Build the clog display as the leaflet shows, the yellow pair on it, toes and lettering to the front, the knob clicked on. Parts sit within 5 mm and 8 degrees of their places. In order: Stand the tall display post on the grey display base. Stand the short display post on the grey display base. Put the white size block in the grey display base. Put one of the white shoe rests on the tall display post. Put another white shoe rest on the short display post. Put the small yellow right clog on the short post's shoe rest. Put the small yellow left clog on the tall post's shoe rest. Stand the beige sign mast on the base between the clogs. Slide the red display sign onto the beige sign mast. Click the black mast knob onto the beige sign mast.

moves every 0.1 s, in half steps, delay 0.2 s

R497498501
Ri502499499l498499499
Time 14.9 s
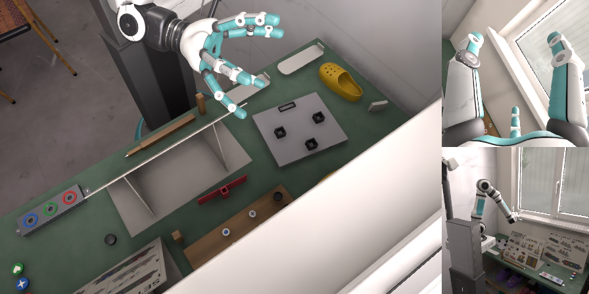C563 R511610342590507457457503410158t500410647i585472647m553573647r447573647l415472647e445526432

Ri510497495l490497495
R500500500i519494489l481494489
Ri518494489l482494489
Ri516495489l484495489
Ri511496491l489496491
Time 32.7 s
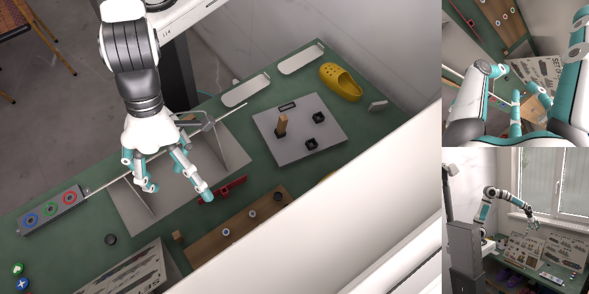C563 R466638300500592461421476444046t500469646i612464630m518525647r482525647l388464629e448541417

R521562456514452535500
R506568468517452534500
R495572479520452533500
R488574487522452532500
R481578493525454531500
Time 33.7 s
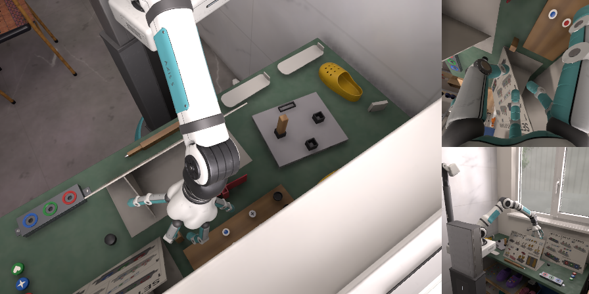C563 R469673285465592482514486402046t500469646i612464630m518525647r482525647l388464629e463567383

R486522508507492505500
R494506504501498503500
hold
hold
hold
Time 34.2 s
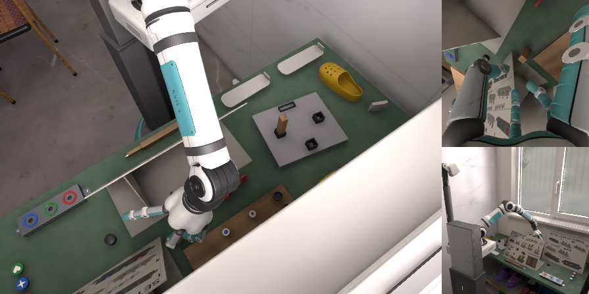C563 R464684287458590487530500405046t500469646i612464630m518525647r482525647l388464629e464574378

R499508504e500510500
R499524504e500528500
R499540502e501542498
R500546500e501546496
R499544502e501544496
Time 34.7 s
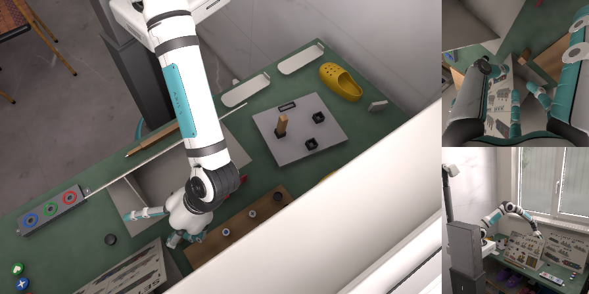C563 R464687287458590487530500405046t500469646i612464630m518525647r482525647l388464629e464577378

R499536502e500540500
R499520502e499530504
hold
hold
hold
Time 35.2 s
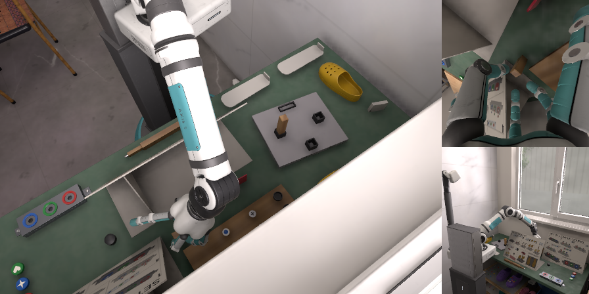C563 R464697287458590487530500405046t500469646i612464630m518525647r482525647l388464629e464587378

hold
hold
R492518499501506498500
R482536496501510498500
R479544494500508500500
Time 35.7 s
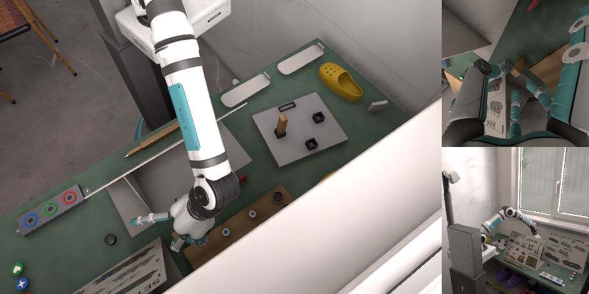C563 R464697287458590487530500405046t500469646i612464630m518525647r482525647l388464629e464587378

R482538497
R489520500
R496504500
hold
Rt500501500m499498500r501498500
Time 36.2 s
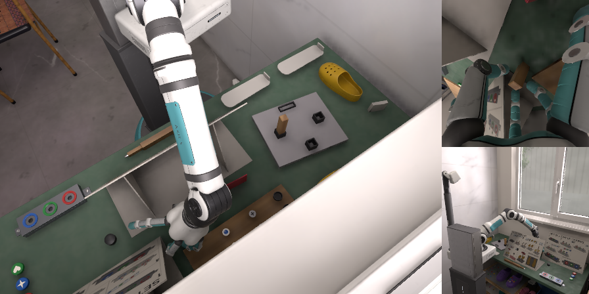C563 R460707286458590489525500403046t500469646i612464630m518525647r482525647l388464629e463593374

Rt500505500m497496500r503495500
Rm497496500
Rt500505500m497496500r503495500
Rt500505500m497495500r504495500
Rt500505500m497495500r504495500
Rt500505500m497495500r504495500
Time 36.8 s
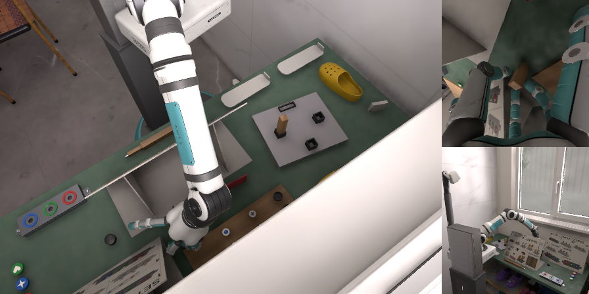C563 R460707285458590489525500403034t500475646i612464630m515521647r485520647l388464629e463593374

Rt500505500m496495499r504495499
Rt500505500m496495499r504495499
Rt500505500m497496500r504495500
Rt500501500m500499500r500499500
Rt500503498i498501502m498498498r502498498l501500502
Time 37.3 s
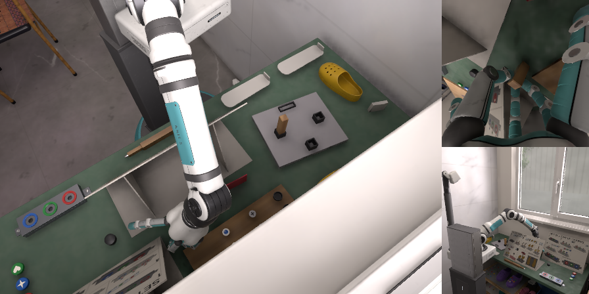C563 R460707285458590489525500403019t500482647i612464630m510514647r491513647l388464629e463593374

Ri495502504l503501503
Rt500505498i494502505m497496498r503497498l504501504
Ri494502505m497495498r502498499l506502505
Rl506502505
Ri496501503m498496498
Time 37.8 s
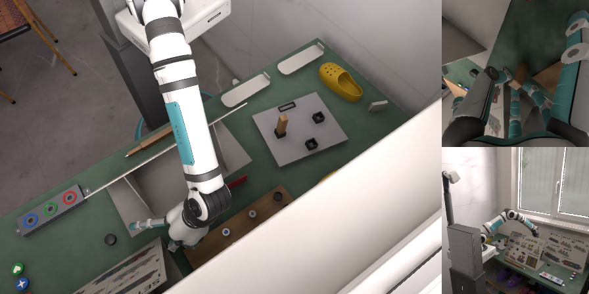C563 R460707286458590489525500403017t500483647i607465634m510514647r491511646l390464632e463593374

R499494502l504501503
R504474506
R515450512
R538434529
R563430549
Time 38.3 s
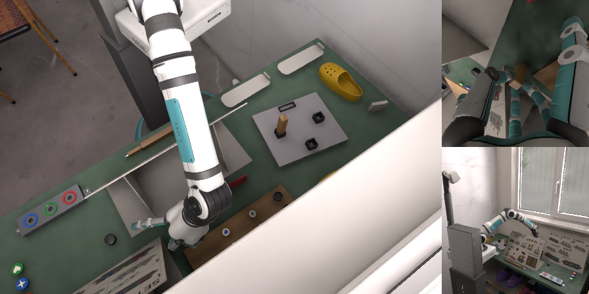C563 R461703286458590489525500403016t500483647i603467637m510514647r492511646l397466637e463592375

R580432560
R585440564
R589450564
R593458565m497495498r502500500
R594466568
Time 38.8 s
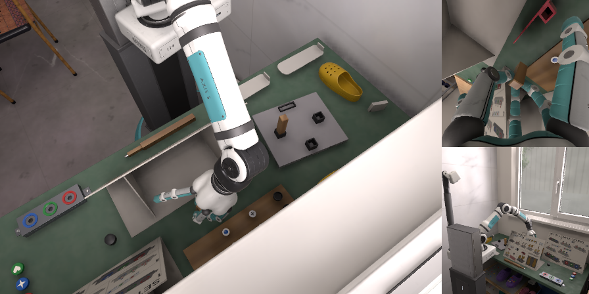C563 R480686300458590489526500403016t500483647i603467637m510514647r492511646l397466637e469580386

R595472570
R595480572
R595486572501498498500
R594494574504484495500
R591500575509466493500
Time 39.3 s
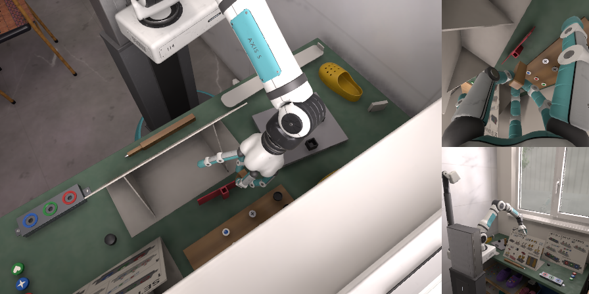C563 R506679318458590488526500403017t500484647i603467637m511514648r492512647l397466637e478574397

R589504576512452492500
R586510577512444492500
R582514578512440492500
R578518576510438491500
R574520575507438492500
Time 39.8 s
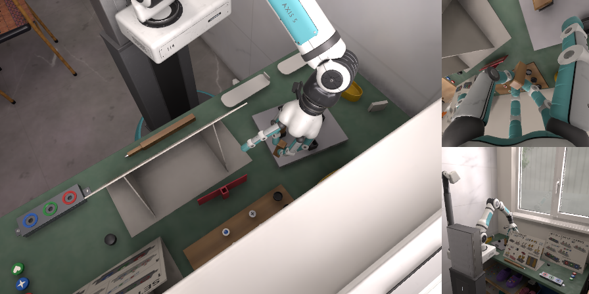C563 R532680339469593481561505421017t500484647i603467637m511514648r492512647l397466637e485571408

R572522576505438493500
R571526578502436494500
R570528582499438497500
R567530583496444499500
R561528581496452499500
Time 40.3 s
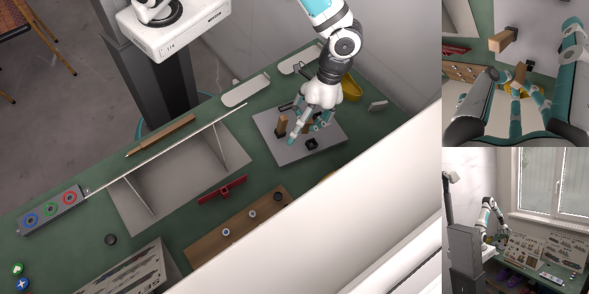C563 R553687360487595472595504469017t500484647i603467637m511514648r492512647l397466637e489568419

R548522565498464499500
R530516545498478499500
R513508522501490498500t500502499m496495497
hold
hold
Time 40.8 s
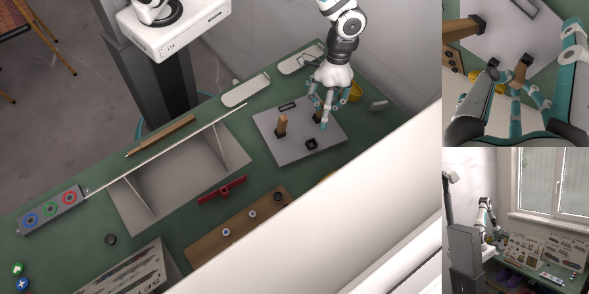C563 R567694377498594467600504503017t500484647i603467637m511514648r492512647l397466637e495569427

hold
R497498501
hold
hold
R496498499
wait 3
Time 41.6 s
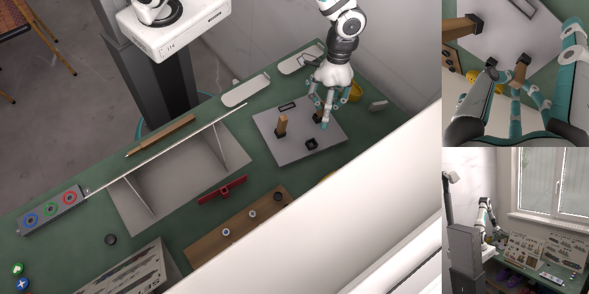C563 R567694377498595468600503504017t500483647i603467637m510514647r492512647l397466637e495569427

R496502499506500496500
R494506498509502493500
R494506498
R498504499503500499500
R497506501
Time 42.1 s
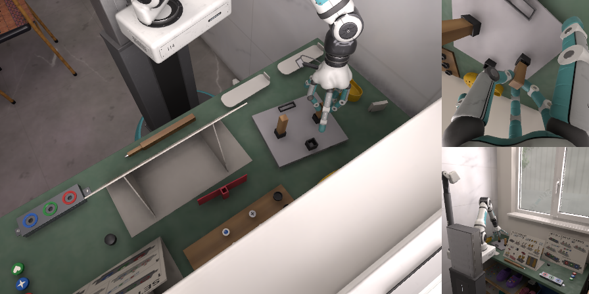C563 R567695377501596471600500503017t500483647i603467637m510514647r492512647l397466637e495569426

R497508501
R497512501
R498516499
R498522499
R498522499
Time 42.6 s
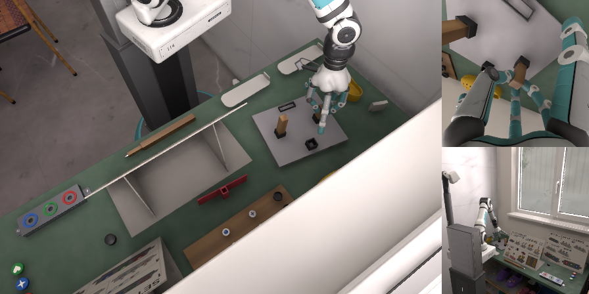C563 R567698377501596472600500503017t500483647i603467637m510514647r492512647l397466637e496570425

R496512500
R496502500
hold
R498498499
hold
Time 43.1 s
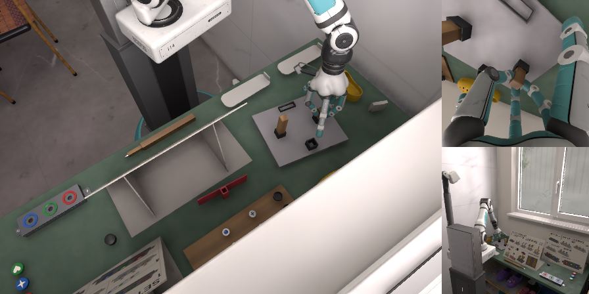C563 R567702377501596472600500503017t500483647i603467637m510514647r492512647l397466637e498572424

hold
Rt500502500m499497499r501500500
Rt500499500m500499500r500499500
Rm500501500r500501500
Rm500501500r499501500
Rt500499500m501501500r499502500
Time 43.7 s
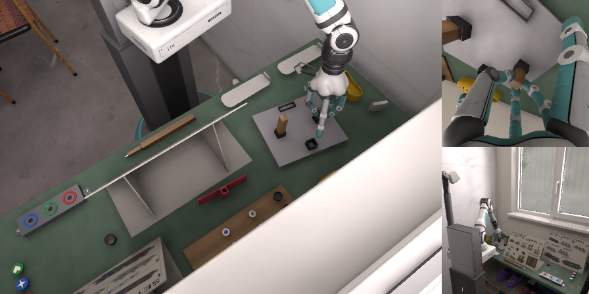C563 R567702377501596472600500503017t500483647i603467637m510514648r492512647l397466637e498572424

Rm501501500r499502500
Rt500495500i501500500m503504500r497504500l499500500
Rt500492499i505498496m504506499r494508499l495498496
Rt500490499i507498494m506507499r493509499l493498494
Rt500494500i507498494r494507500l493498494
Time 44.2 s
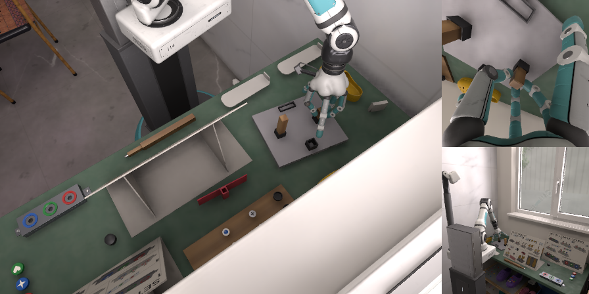C563 R567702377501596472600500503025t500479647i604466637m512517647r490515647l396466637e498572424

Rl495498495
Ri503499497m501501500l497499497
Rl498499498
hold
hold
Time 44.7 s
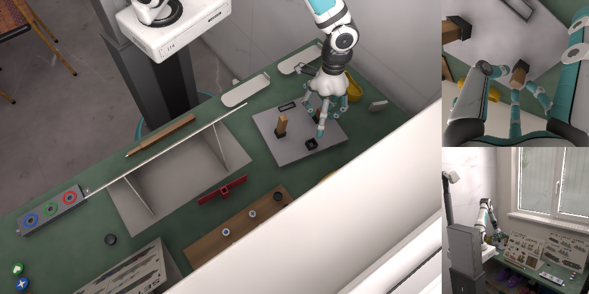C563 R567702377501596472600500503042t500471647i612464630m517523647r483523647l389464630e498572424

R499474508
R503452514501492498500t500502500m499499500r501499500
R521450519504472495500
R539462521507452492500t500504499i498501502m498498499r502498499l503501503
R549472518506442489500t500502500i501500500m499499500r501499500l500501500
R550480515502440488500t500501500
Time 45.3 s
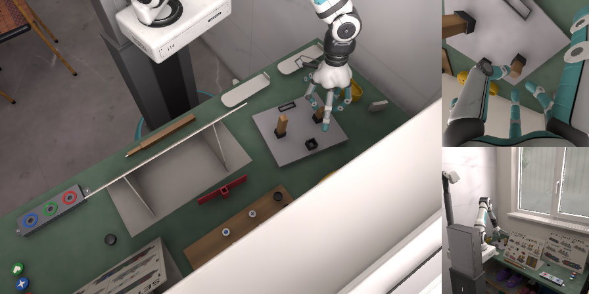C563 R569695380505596473599498512040t500472647i612464629m517523647r484523647l387463629e494568426

R550484515498440493500t500502499i497501502m499498499r501498499l502501502
R550488515494438500500t500501500i500499500m499498500r501498500l499499499
R550490515492436503500t500503499i499500501m499498499r501498499l501500501
R549492512492438505500i497501503l504501503
R547496511492438505500t500499500i500500499m500501500r500501500l499500499
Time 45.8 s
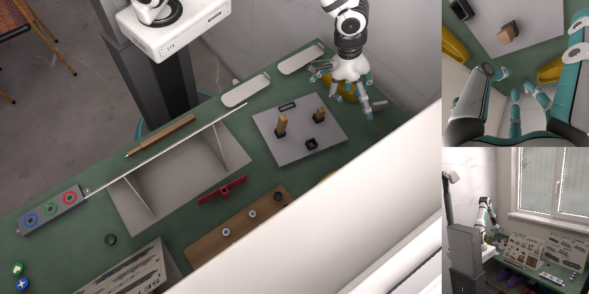C563 R584690384523596483577493563034t500475646i611464631m515521646r485521646l389464631e494569427

R550498510492438505500t500498501m500501501r500500501
R552500509495438509500i503499497
R555502508498440512500m500500501r500500501
R555506506501442513500i501500500
R554508505505446515500
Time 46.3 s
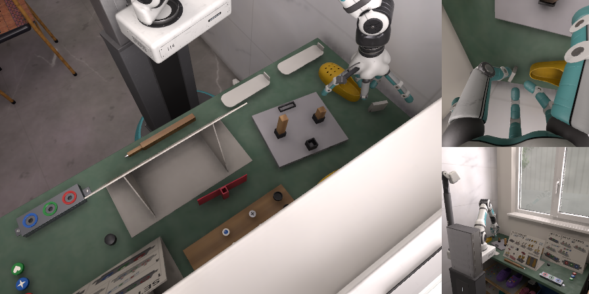C563 R599689388524596490529502596034t500475646i612464630m515521646r485520646l388464630e502576425

R544510504507458511500
R533510502505470504500
R517504500502484501500
hold
hold
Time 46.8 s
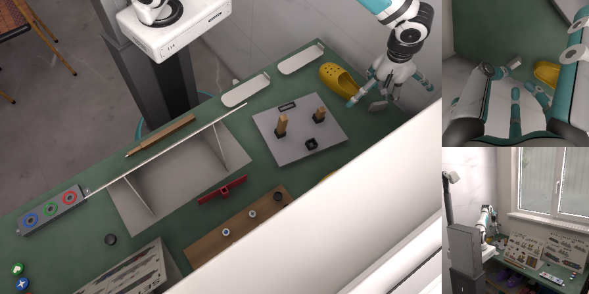C563 R612692389515599503486500599034t500475647i613463629m515521647r485520647l388464630e514592421

hold
hold
hold
R496496499
hold
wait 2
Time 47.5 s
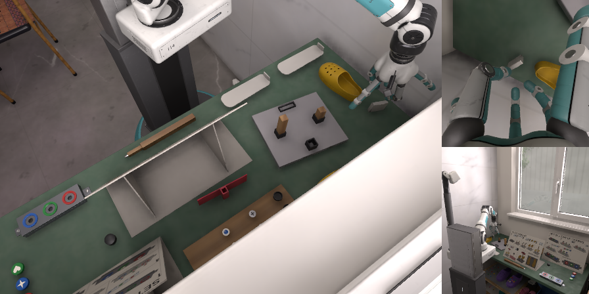C563 R613692389515599503484499599034t500475647i613464629m515521647r485520647l388464630e514593421

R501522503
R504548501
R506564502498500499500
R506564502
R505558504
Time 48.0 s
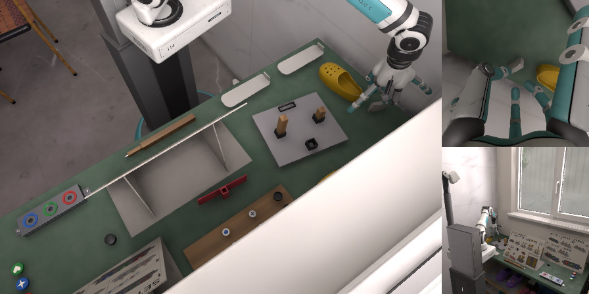C563 R614699389515599503484500599034t500475647i613464629m515521647r485520647l388464630e516596420

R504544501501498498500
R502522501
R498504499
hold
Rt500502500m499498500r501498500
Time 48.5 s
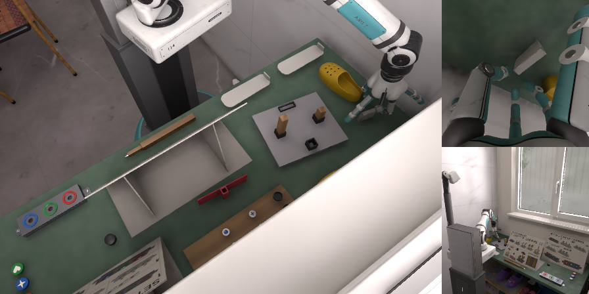C563 R616711390516599503483500599034t500475647i613464629m515521647r485520647l388464630e519604420

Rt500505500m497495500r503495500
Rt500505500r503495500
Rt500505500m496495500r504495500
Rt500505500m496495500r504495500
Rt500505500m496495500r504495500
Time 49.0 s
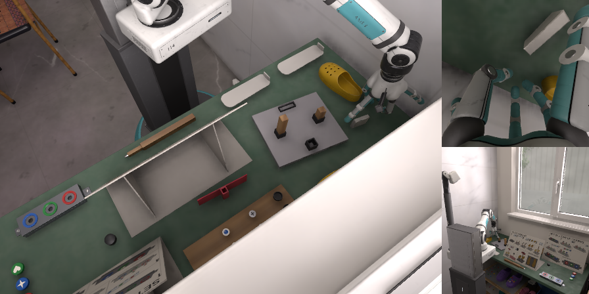C563 R615711390516599503483500599025t500480647i613464629m512517647r488516647l388464630e519604420

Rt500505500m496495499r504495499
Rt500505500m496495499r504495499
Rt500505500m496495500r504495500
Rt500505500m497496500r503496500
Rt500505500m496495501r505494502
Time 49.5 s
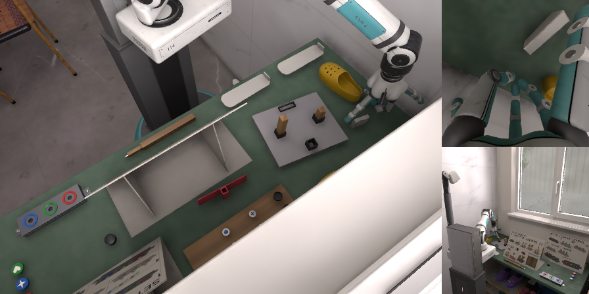C563 R615711390516599503483500599008t500487647i613464629m507510647r493509647l388464630e519604420

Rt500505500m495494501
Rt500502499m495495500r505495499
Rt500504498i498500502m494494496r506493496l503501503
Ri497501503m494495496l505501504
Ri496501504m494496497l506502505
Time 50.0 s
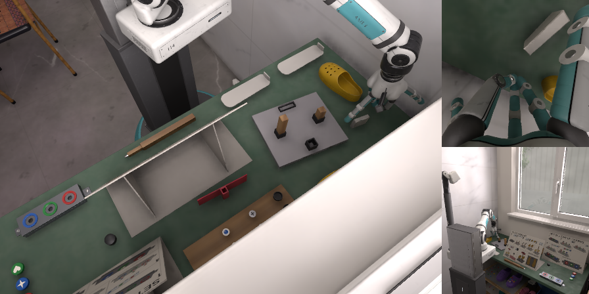C563 R615711390516599503483500599000t500493647i613464629m506505651r494505651l388464630e519604420

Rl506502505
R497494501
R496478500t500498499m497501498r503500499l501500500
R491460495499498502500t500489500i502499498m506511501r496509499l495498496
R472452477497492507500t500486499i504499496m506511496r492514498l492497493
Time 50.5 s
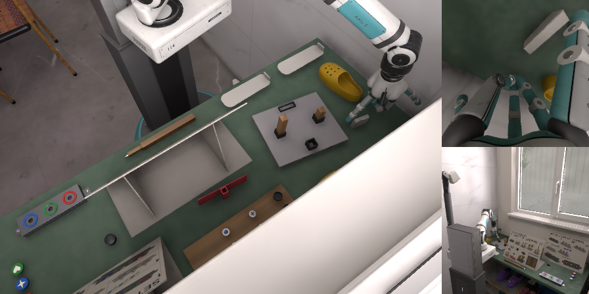C563 R615711390516599503483500599000t500493647i609465633m506504650r494504650l395466636e519604420

R451458460495484513500t500485500m508515499r492515497
R444468451494480515500m506510498
R443480453496478518500r497506499
R453490461497484514500
R465498474499490508500
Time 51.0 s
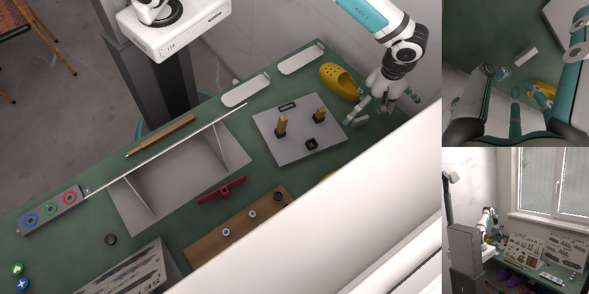C563 R605701381506600500471501596031t500476646i612464630m514518647r486519647l388463629e516597418

R480502486
R491500495499498502500
hold
hold
hold
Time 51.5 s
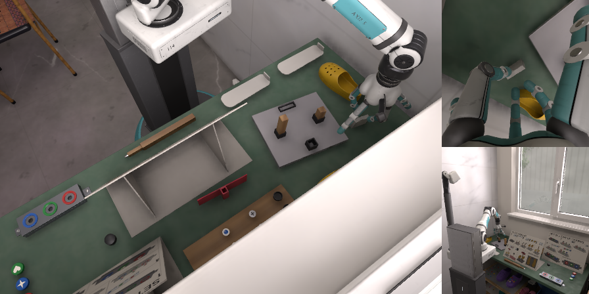C563 R599701376500600500464500593034t500475646i612464629m515520647r486520647l388463629e514597415

hold
R497518501
R499540502
R500548500
R498540499
R496522500
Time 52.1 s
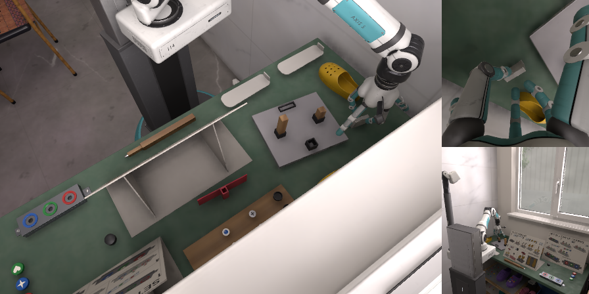C563 R599705376500600500464500593034t500475646i612464629m515520647r486520647l388463629e515599415

hold
hold
Rt500501501m498498500r501498500
Rt500505501m496495500r503495500
Rt500505500
Rt500506499m496495499r504495499
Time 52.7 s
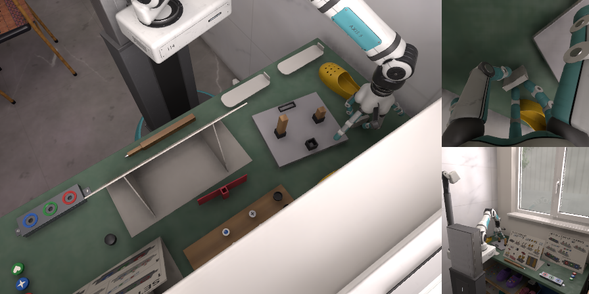C563 R599711376500600500464500593033t500475647i612464629m515520647r486520647l388463629e516602414

Rt500506499m496495499r504495499
Rt500505500m497495500r503496500
Rt500504500m497496500r503496500
Rt500505500m497496500r503496500
Rt500503500m496495500r503496500
